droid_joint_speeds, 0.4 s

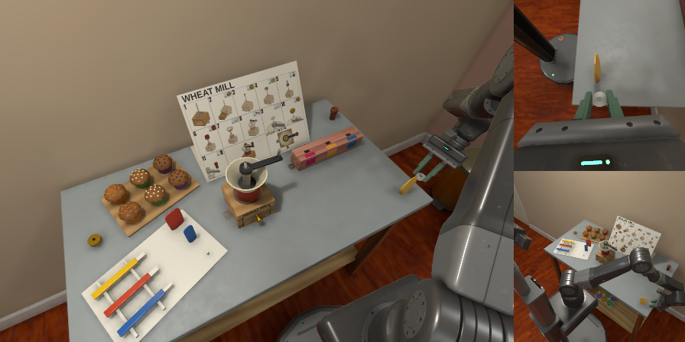R joints 49 68 57 16 84 25, 410 -402 60, -9 53 -84, 98 17 0, 26. Torso joints 526. Base. Camera 116 281 764, 58 -22 -79, -38 -93 -1

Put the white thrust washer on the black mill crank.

[-0.06, -0.44, 0.11, 0.02, 0.30, 0.14, 1.00, 0.000, 0.000, 0.000, 0.000]
